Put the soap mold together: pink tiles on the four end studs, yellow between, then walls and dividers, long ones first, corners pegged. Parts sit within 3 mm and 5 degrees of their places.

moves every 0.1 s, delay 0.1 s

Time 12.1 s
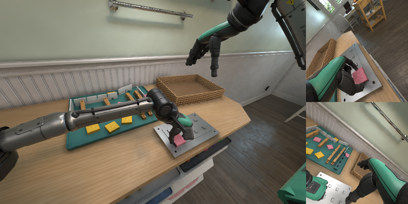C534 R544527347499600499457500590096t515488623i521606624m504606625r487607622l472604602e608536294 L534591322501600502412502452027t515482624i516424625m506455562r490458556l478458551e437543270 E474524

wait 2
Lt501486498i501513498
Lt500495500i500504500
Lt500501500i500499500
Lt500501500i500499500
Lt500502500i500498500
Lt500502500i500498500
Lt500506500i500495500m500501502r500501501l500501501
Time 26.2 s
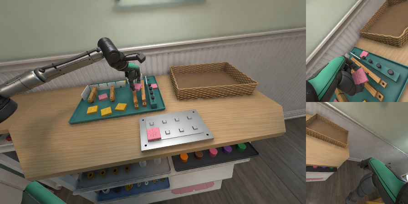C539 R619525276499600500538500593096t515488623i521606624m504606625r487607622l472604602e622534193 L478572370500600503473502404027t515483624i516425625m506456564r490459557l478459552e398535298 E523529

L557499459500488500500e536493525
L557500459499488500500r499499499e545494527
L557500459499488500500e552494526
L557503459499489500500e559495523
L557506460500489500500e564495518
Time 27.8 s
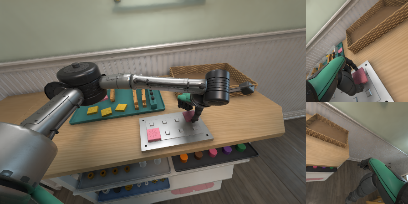C539 R619526276499600500538500593096t515488623i521606624m504606625r487607622l472604602e622534193 L533585330499600502512503401028t515483624i516425625m506455563r490458556l478458551e451536317 E523529

hold
hold
L500501503499500500500
L500503505499499501500
L500507504
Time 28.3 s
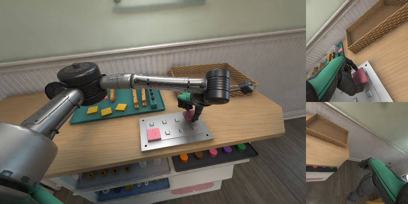C539 R619526276499600500538500593096t515488623i521606624m504606625r487607622l472604602e622534193 L533585331498600502513502401028t515483624i516425625m506455563r490458556l478458551e452536317 E523529

L500510502
L500509500
L499506500
L500503500e501498500
hold
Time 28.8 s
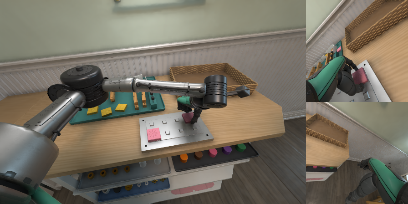C539 R619526276499600500538500593096t515488623i521606624m504606625r487607622l472604602e622534193 L533589332498600501514502401028t515483624i516425625m506455563r490458556l478458551e452538317 E523529

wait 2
Lt501491499i500509499
Lt501500500i500500501
Lt500501500i500499500
Lt500502500i501499500
Lt500502500i500498499
Lt500503500i500498500
Lt500506500i500494500m500501504r500500503l501502502
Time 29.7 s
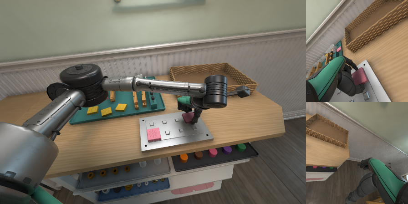C539 R619526276499600500538500593096t515488623i521606624m504606625r487607622l472604602e622534193 L533589332498600501514502401031t515485624i516422625m506455563r490458556l478458551e452537317 E523529

Li500495500m500500506r500501504l500501503
Lt501505500i500497500m500500506r500502507l501502505
Lt501503500m500500506l500501503
L499496500m500501505r500500504
L499491500m500501504r500500502l500500502
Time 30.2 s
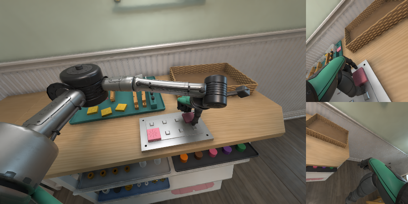C539 R619526276499600500538500593096t515488623i521606624m504606625r487607622l472604602e622534193 L533589332498600501514502401039t515491624i515418626m506456571r490460563l478460556e452537317 E523529

L497480505t500499500r500500502
L493466514t500498500r500500502
L486462529r500500502l501500502
L477468544t500498500e476485499
L471479556500499499500e474491499
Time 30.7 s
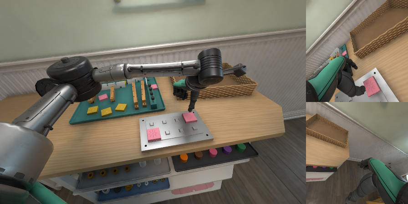C539 R619526276499600500538500593096t515488623i521606624m504606625r487607622l472604602e622534193 L529575341497600501514502401038t515490624i515418626m506456574r490459566l478460559e448532317 E523529

L469491561l500501501e475498498
L468498562e480502498
L468499561e485501498
L468501561e491503499
L469500562501500499500e498502500
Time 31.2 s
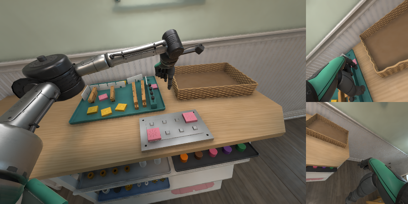C539 R619525276499600500538500593096t515488623i521606624m504606625r487607622l472604602e622534193 L512571374498600501515501401037t515489624i515418626m506456574r490459566l478461560e437530316 E523529

L470502560
L471505555
L478510542
L487513526
L495511512
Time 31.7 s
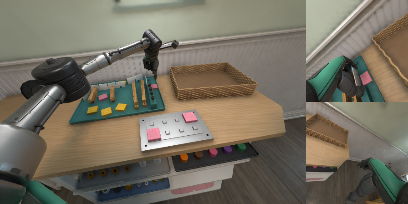C539 R619525276499600500538500593096t515488623i521606624m504606625r487607622l472604602e623534193 L498574402499600500515500401037t515489624i515418626m506456574r490459566l478461560e440532317 E523529

hold
L501501500
hold
hold
hold
L500502499
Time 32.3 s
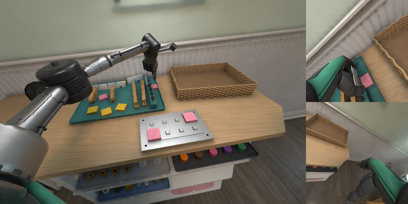C539 R619525276499600500538500593096t515488623i521606624m504606625r487607622l472604602e622534193 L497576404499600501515501401037t515489624i515418626m506456574r490459566l478461560e441534317 E523529

L500505499501501499500
L500510499
L499514500500500500500
L500517500
L501517500
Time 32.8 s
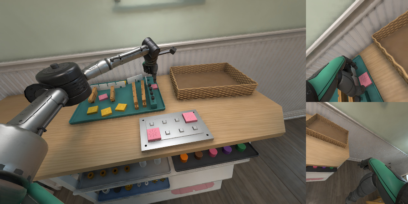C539 R619525276499600500538500593096t515488623i521606624m504606625r487607622l472604602e623534193 L497580404500600502514502401037t515489624i515418626m506456574r490459566l478461560e440536317 E523529

L501518499
L500517499
L499517500e500504500
L499516500
L500511500
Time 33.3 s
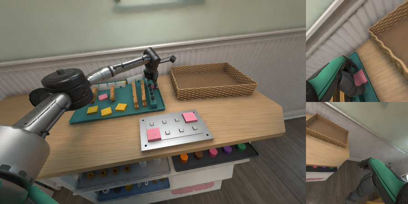C539 R619525276499600500538500593096t515488623i521606624m504606625r487607622l472604602e622534193 L497591404500600502514502401037t515489624i515418626m506456574r490459566l478461560e440540317 E523529

L500507500
hold
hold
hold
Lt500495500i500505500
hold
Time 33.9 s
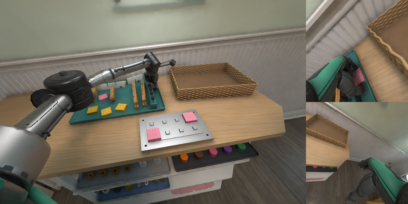C539 R619525276499600500538500593096t515488623i521606624m504606625r487607622l472604602e622534193 L498593404500600502514502401037t515489624i515418626m506456574r490459566l478461560e440541317 E523529

hold
Lt500496500i500505500
Li500505500
Lt500501500i500501500
Lt500494499i500506499r500500499l501500499
Lt501487498i501512498m500500497r500500497l501500497
Lt501482497i502517496
Lm500500497r500500497
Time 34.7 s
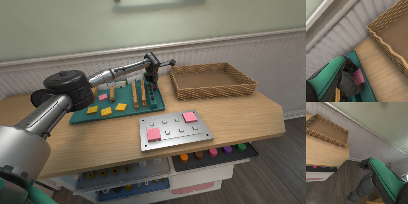C539 R619525276499600500538500593096t515488623i521606624m504606625r487607622l472604602e622534193 L497593404500600502514502401028t515484624i515424625m506456573r490459565l479461559e440541317 E523529

L500497500t501482497i502518496m500500497r500500497l501499497
L500492499m500500497
L500481499t501481497i501517497m500500497r500500497
L500468500m500500497r500500497l500500498
L501459499
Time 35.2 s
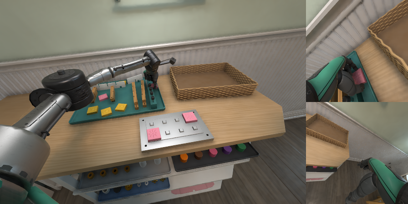C539 R619525276499600500538500593096t515488623i521606624m504606625r487607622l472604602e622534193 L497590404500600502514502401027t515483624i516426625m506456568r490460561l479460555e440539317 E523529

L502458496500502500500t501482497m500500497r500499497l500500498
L506466486500507500500e489484498
L512479471500515500500
L518490457500522500500i502518496m500499498r500499498l500499499
L523496447500528500500
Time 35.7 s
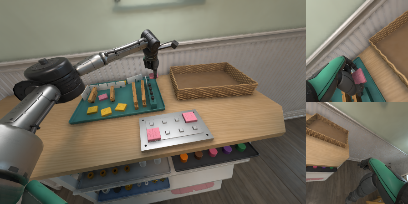C539 R619525276499600500538500593096t515488623i521606624m504606625r487607622l472604602e622534193 L500571397500600502503502400027t515483624i515425625m506456564r490459558l479460552e434532316 E523529

L526500440499531500500
L526501438499532500500r499499499l500499499e476502492
L527500439499532500500e481501493
L527500439499532500500e487501495
L527501439499532500500
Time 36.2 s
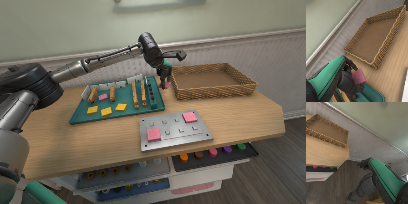C539 R619525276499600500538500593096t515488623i521606624m504606625r487607622l472604602e622534193 L514570366501600503449503414027t515483624i515425625m506455563r490458556l478459551e421533312 E523529

L527500439499532500500
L527503439499532499500
L527508439499532499500
L525517443499530500500
L522529450499527500500e510511504
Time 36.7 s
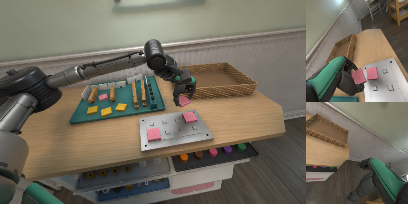C539 R619525276499600500538500593096t515488623i521606624m504606625r487607622l472604602e623534193 L528572333502600502409503458027t515483624i515425625m506455563r489457556l478459551e420536312 E523529

L516531463499520500500
L509523479499511500500
L504512492499504499500
L501505497
hold
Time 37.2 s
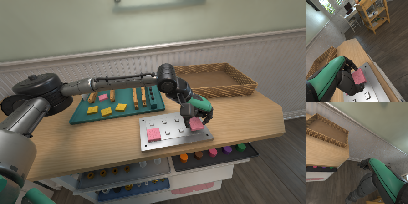C539 R619526276499600500538500593096t515488623i521606624m504606625r487607622l472604602e622534193 L535584316503600501401503487027t515483624i515425625m506455563r489457556l478459551e424541313 E523529

Lt500482497r500499500
hold
L500501500500500501500
L501502500501500502500
L502505500502500501500
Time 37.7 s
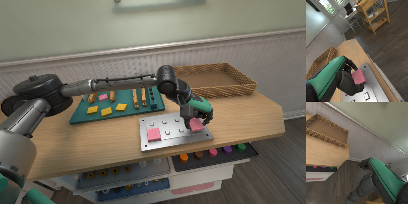C539 R619525276499600500538500593096t515488623i521606624m504606625r487607622l472604602e622534193 L535585316502600500401502487027t515483624i515425625m506455563r490457556l478459551e424541313 E523529

L501510500
L500511500
L500507500
L500503500
L500501500
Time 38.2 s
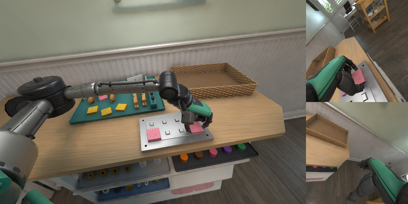C539 R619525276499600500538500593096t515488623i521606624m504606625r487607622l472604602e622534193 L535589316501600502401502487027t515483624i515425625m506455563r490457556l478459551e425542314 E523529

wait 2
Lt500491499i501509499
Lt501500500i500501500
Lt500501500i500499500
Lt500502500i500499500
Lt500502500i500498500
Lt500503500i500498500
Lt500506500i500494500m500501504r500502503l500501503
Lt500507500i500495500m500502507r500501503
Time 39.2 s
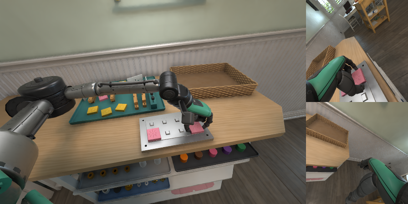C539 R619526276499600500538500593096t515488623i521606624m504606625r487607622l472604602e622534193 L535589316501600502401502487031t515485624i515422625m506455563r490457556l478459551e425543314 E523529

Lm500501509r500502507l501502506
Lt501505500r500500504l501501503
L499498500t501503500m500499504
L499493500m500500502r500500502l500500502
L496481502500499500500t500499500m500500502
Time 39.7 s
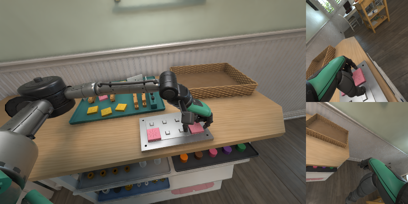C539 R619526276499600500538500593096t515488623i521606624m504606625r487607622l472604602e622534193 L535588316501600502401502487040t515492624i515417625m506456573r490458562l478461556e425542314 E523529

L490468506500495500500t500497500r500500502
L478465513500489500500r500500502l501500502e481483494
L462472522500482500500e468485487
L450483529499476500500e459491480
L445492533499473500500r500501501
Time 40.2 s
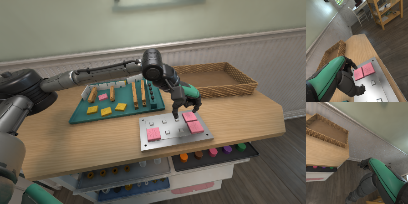C539 R619525276499600500538500593096t515488623i521606624m504606625r487607622l472604602e622534193 L522574324501600502406502466037t515490624i515417625m506457574r490459565l479461559e416536310 E523529

L443499533500473500500
L443501533500473501500
L443500534500472501500
L443500534500472500500
L442500534500472500500
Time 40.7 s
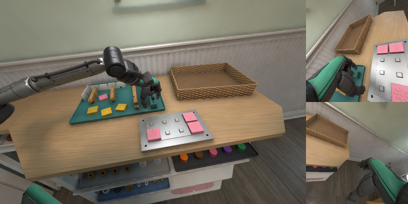C539 R619526276499600500538500593096t515488623i521606624m504606625r487607622l472604602e622534193 L489573344501600502440502420037t515489624i515417625m506457574r490460566l479461559e393536294 E523529

L442500534500472501500
L443501533500472501500
L443501534500472501500
L443500534500472500500
L443500534500472500500
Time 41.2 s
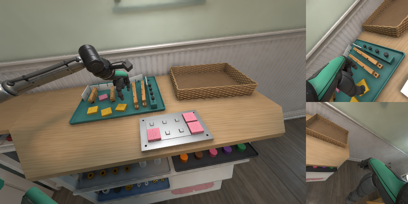C539 R619526276499600500538500593096t515488623i521606624m504606625r487607622l472604602e622534193 L461574361500600501483501401037t515489624i515417625m506457574r490460566l479461559e387537286 E523529

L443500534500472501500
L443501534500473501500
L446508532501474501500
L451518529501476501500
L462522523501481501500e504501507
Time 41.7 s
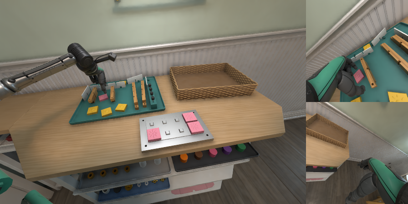C539 R619526276499600500538500593096t515488623i521606624m504606625r487607622l472604602e622534193 L428577381500600501537501407037t515489624i515417625m506457574r490460566l479461559e388538286 E523529

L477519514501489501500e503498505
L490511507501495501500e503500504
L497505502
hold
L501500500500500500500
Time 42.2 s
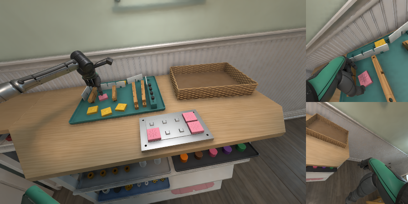C539 R619525276499600500538500593096t515488623i521606624m504606625r487607622l472604602e622534193 L421583385499600501547502412037t515489624i515417625m506457574r490460566l479461559e389537288 E523529

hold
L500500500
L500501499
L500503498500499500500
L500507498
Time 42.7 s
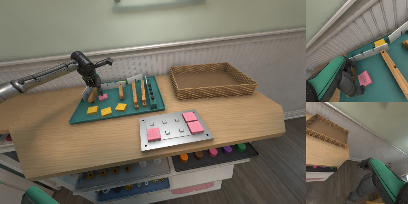C539 R619525276499600500538500593096t515488623i521606624m504606625r487607622l472604602e622534193 L421583384499600501547502412037t515489624i515417625m506457574r490460566l479461559e389537288 E523529

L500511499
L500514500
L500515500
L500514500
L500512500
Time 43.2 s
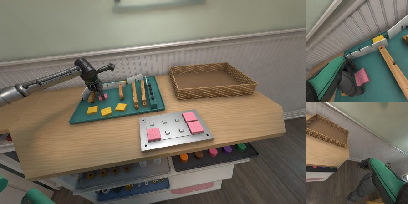C539 R619525276499600500538500593096t515488623i521606624m504606625r487607622l472604602e623534193 L422591384499600501548501412037t515489624i515417625m506457574r490460566l479461559e389538288 E523529

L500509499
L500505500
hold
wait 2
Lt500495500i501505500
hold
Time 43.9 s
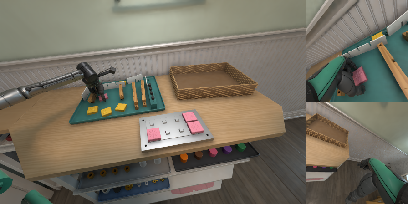C539 R619525276499600500538500593096t515488623i521606624m504606625r487607622l472604602e622534193 L421593384499600501548502412037t515489624i515417625m506457574r490460566l479461559e389539288 E523529

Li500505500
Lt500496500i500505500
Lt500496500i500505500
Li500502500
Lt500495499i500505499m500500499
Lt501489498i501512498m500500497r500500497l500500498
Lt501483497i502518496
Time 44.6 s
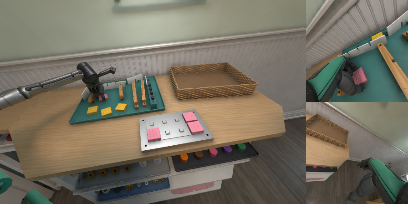C539 R619525276499600500538500593096t515488623i521606624m504606625r487607622l472604602e622534193 L422593384499600501548501412028t515484624i515424625m506456574r490460566l479461559e389539288 E523529

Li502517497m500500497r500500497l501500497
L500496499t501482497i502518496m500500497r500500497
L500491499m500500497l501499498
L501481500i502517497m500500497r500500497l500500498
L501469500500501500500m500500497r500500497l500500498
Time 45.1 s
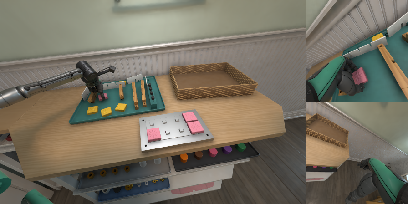C539 R619525276499600500538500593096t515488623i521606624m504606625r487607622l472604602e623534193 L422591384499600501548501412027t515483624i515425625m506456569r490460561l479460556e389539287 E523529

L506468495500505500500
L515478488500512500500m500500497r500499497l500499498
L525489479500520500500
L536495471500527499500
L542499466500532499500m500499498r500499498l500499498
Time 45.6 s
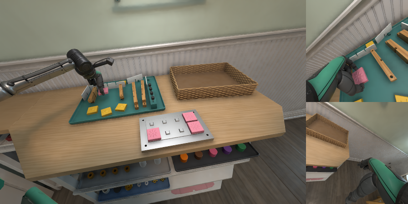C539 R619525276499600500538500593096t515488623i521606624m504606625r487607622l472604602e622534193 L430579377499600502527502404027t515483624i515425625m506456565r490459558l478460553e386537284 E523529

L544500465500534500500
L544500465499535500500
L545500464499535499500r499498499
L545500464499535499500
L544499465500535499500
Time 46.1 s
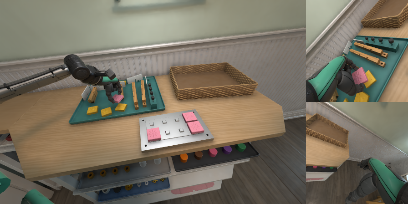C539 R619525276499600500538500593096t515488623i521606624m504606625r487607622l472604602e622534193 L456579356500600502458502409027t515483624i515425625m506455563r490457556l478459551e381536276 E523529

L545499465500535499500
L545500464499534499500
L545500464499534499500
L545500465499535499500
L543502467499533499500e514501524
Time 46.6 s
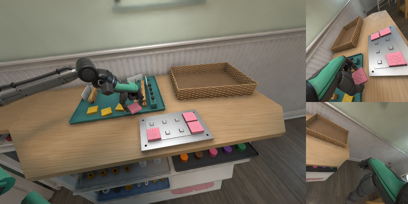C539 R619525276499600500538500593096t515488623i521606624m504606625r487607622l472604602e623534193 L480579336502600501411502454027t515483624i515425625m506455563r489457556l478459551e385537282 E523529

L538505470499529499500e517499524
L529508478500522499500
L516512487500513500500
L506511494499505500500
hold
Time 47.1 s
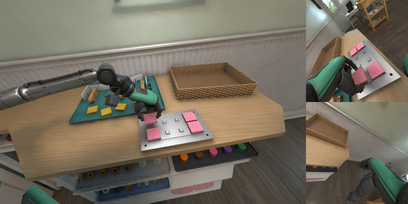C539 R619525276499600500538500593096t515488623i521606624m504606625r487607622l472604602e622534193 L493583326502600500401502486027t515483624i515425625m506455563r489457556l478459551e390537290 E523529

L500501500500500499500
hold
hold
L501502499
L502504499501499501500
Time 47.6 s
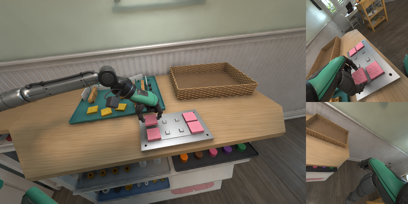C539 R619525276499600500538500593096t515488623i521606624m504606625r487607622l472604602e622534193 L493584326503600500401503486027t515483624i515425625m506455563r489457556l478459551e390538290 E523529

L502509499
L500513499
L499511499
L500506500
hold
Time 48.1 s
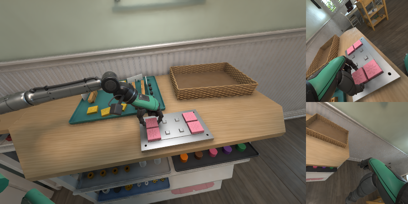C539 R619525276499600500538500593096t515488623i521606624m504606625r487607622l472604602e623534193 L493589326502600501401502485027t515483624i515425625m506455563r489457556l478459551e391539290 E523529

hold
Lt502486498i501513498
Lt500495500i500504500
Lt500501500i500499500
Lt500501500i500499500
Lt500502500i500498500
Lt500502500i500498500
Lt500505500i500494500m500500502r500501501l500501501
Li500493500m500501506r500501502
Lt500502500i500493500m500502507r500502506l501502505
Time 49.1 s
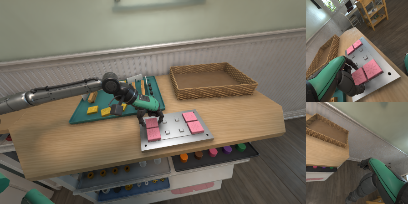C539 R619525276499600500538500593096t515488623i521606624m504606625r487607622l472604602e622534193 L493589326502600501401502485035t515488624i515420626m506455564r490457556l478459551e391539291 E523529

Lm500501507r500501504l501501504
L500499500i500500499m500500505r500502507
L500493500i500502500m500499504l500499503
L498485501r500501505l500500503
L489478504r500500502
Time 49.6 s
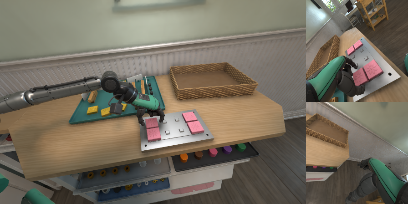C539 R619525276499600500538500593096t515488623i521606624m504606625r487607622l472604602e622534193 L493587326502600500401502485037t515489624i515417625m506456573r490460564l478460557e391539290 E523529

L477474509500499500500
L460482516l501500501
L445493522500498500500
L437499524
L435500525500498500500l500501501
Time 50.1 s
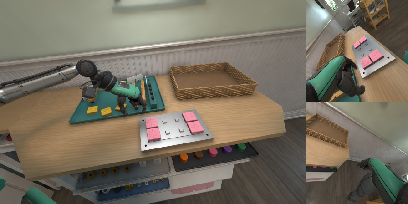C539 R619525276499600500538500593096t515488623i521606624m504606625r487607622l472604602e622534193 L473579334502600501402502483037t515489624i515417626m506456574r490460566l479460559e384537281 E523529

L435500526499497501500
L435500526499497501500
L435500527500498501500
L435500526500498501500
L439501524e500503502
